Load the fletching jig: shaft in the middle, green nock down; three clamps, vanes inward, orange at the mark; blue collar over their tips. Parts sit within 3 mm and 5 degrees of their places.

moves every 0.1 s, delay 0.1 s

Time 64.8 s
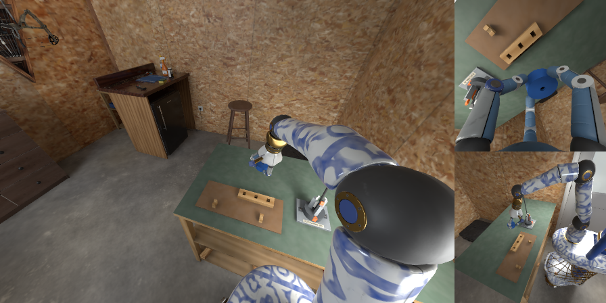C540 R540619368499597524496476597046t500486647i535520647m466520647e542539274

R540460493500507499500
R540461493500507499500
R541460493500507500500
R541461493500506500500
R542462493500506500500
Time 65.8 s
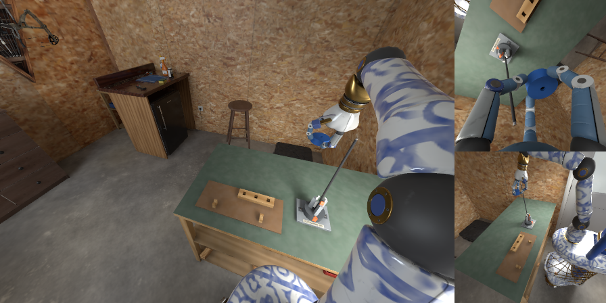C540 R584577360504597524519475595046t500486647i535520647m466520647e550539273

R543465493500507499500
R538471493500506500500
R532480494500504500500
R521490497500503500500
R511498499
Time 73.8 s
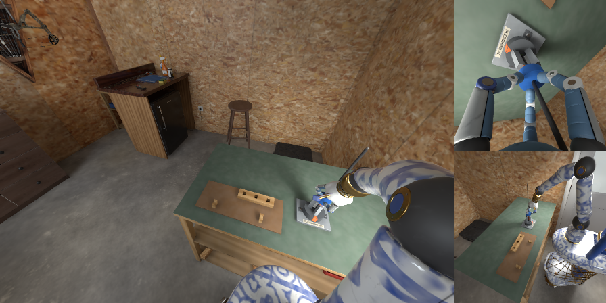C540 R603643345512593536529462588027t500479645i519511645m482511645e553538270

R502503498t500498501
R502504499
R501505500
R499505500500500501500
R499505501
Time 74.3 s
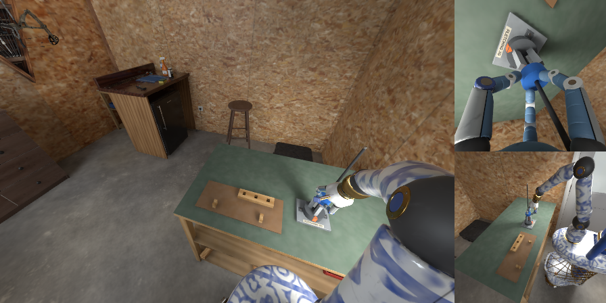C540 R603645344512593536529462588035t500475647i522513647m479513647e554538271

R499504502i499500500
R499503501
R499503501
Ri499499499
hold
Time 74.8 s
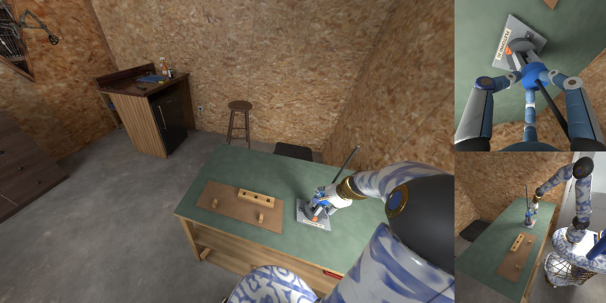C540 R603646344511593536529462588034t500475647i522513647m479513647e554539271

hold
Rm499500500
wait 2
Ri500500501
R501502501m499500501
R502502501
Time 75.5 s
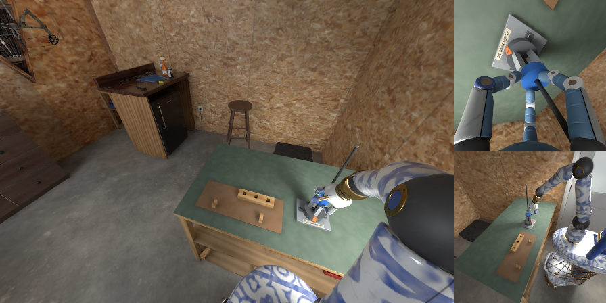C540 R603646344511593536529462588034t500475647i521512646m479512646e554539272

R502504501m498500501
R502506501
R501507501i501500501
R501508501
R501508500i501499501m498500501
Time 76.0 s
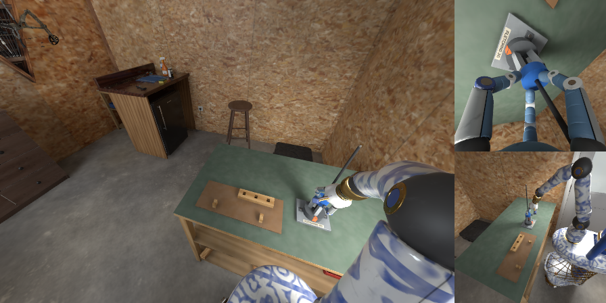C540 R603647345511593536529462588034t500475647i521513646m479512646e555539273

hold
R500508501
Rm497498502
Ri501497501
hold
Ri501496500m496497502
hold
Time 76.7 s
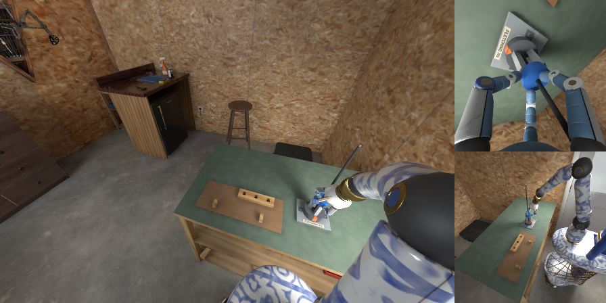C540 R604648345512592537529461587035t500475647i522514647m479514646e556539273

R500507501
R500506501
R500505501i501496501
R500503501i501496501m496497503
R500502501
R500501502i502496500m496497502
R500499502
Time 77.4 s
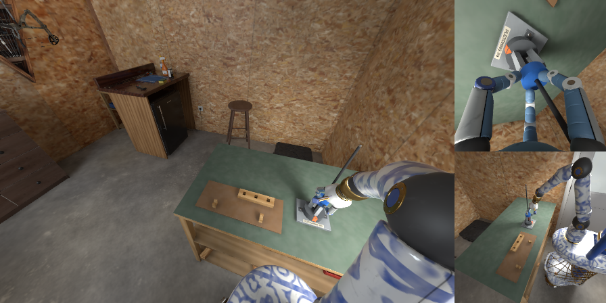C540 R604647345512592536529462588033t500475647i521512647m479512647e555539273

R501498501m496499501
R501497500i501501500
R500497500i499503500m500502499
Rm503502499
R500499500i499502500
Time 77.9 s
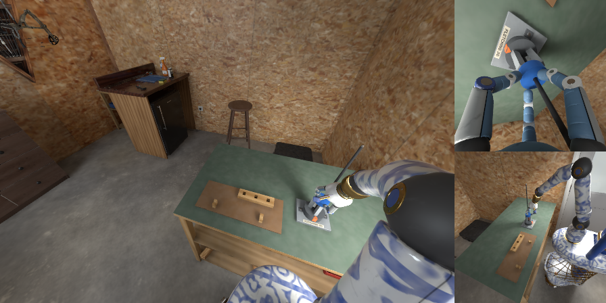C540 R604646345511593536529463588035t500475647i523510647m475510648e555539272

Rm502501499
hold
Ri500501500
R499501500
hold
R498503499500500499500
R497504498
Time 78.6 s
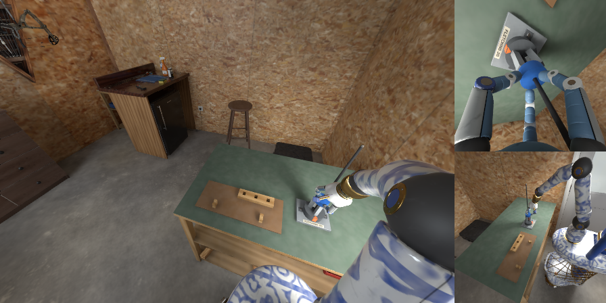C540 R603646345511593536529463588034t500475647i522513647m478512647e555539272

R498504498
R499503500
hold
R499501500
R499501500
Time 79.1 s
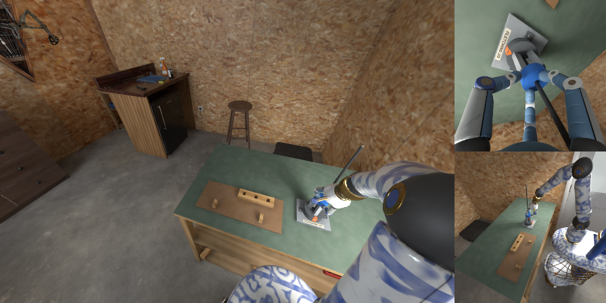C540 R603647345512593536529462588034t500475647i522513647m478512646e555539272

R499501501
R499499501i500499499
R499497500
R500496500
R500496500
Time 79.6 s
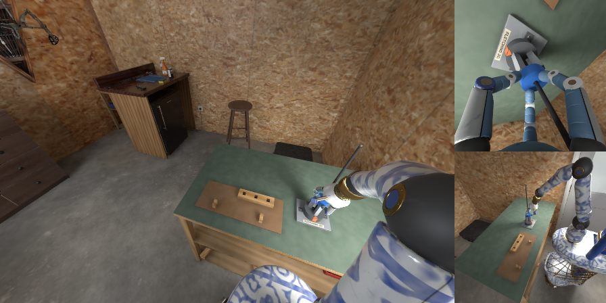C540 R602647345512593536529462588034t500475647i521512646m478512647e554539272

R500497500i500500501
hold
hold
Ri500501500
R499497498t500494500i505503500m495503500
R498494495t500488500i510506500m490506500
